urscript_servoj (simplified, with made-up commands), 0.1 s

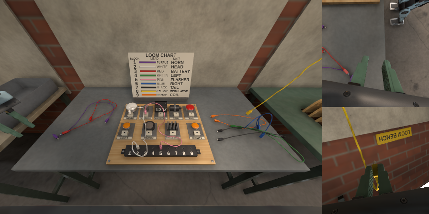R joints 142 63 -50 66 104 -76 -15, 520 -481 707, 87 48 -12, -48 88 0, 11. L joints 136 87 -101 102 111 -99 93, 389 471 231, -7 -29 -95, -97 26 -1, 28. Torso joints 430. Base. Head 0 45. Camera 183 3 543, 71 0 -70, 0 -100 0
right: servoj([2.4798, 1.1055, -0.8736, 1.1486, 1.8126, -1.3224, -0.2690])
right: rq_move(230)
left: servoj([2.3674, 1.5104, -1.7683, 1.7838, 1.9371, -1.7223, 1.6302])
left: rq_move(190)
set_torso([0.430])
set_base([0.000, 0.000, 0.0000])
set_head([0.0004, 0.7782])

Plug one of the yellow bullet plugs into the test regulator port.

right: servoj([2.5469, 1.0230, -0.8498, 1.0366, 1.8121, -1.2251, -0.3013])
right: rq_move(254)
left: servoj([2.3689, 1.5127, -1.7665, 1.7777, 1.9380, -1.7252, 1.6224])
